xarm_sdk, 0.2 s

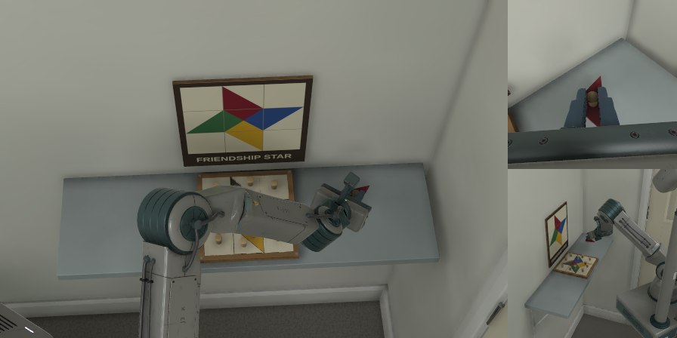R 718 57 81, 79 9 -61, 11 -99 0, 14. Camera -99 -293 1641, 41 31 -86, 61 -79 0
arm.set_servo_cartesian([718.1, 57.3, 81.4, 179.7, -52.5, 6.6])
arm.set_gripper_position(111)

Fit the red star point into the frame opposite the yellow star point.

arm.set_servo_cartesian([696.2, 97.3, 81.0, 179.9, -52.2, 21.6])
arm.set_gripper_position(54)
